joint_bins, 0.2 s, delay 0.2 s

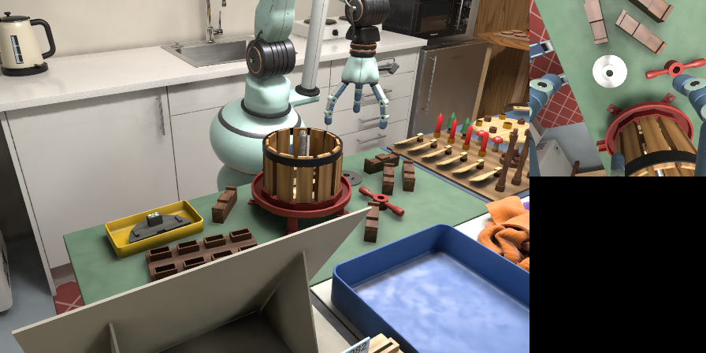R joints 1 0 118 -2 52 45, 370 -15 181, 2 -3 -100, 71 -70 4, 131, tips 0 -74 146, 63 36 147, -64 37 146. Torso joints 243. Base. Camera 1138 -778 576, -74 48 -47, 54 84 -1

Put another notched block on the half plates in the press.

105 135 139 121 109 107 235 128 128 128 128 128 128 128 128 128 128 128 128 128
